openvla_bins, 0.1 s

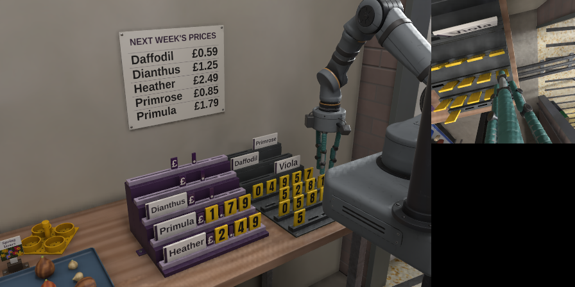R 357 79 1278, 2 93 36, 48 -32 82, 30. Base. Camera 623, -2 -93 -36

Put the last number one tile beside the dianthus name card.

128 135 131 128 128 128 43 128 128 128
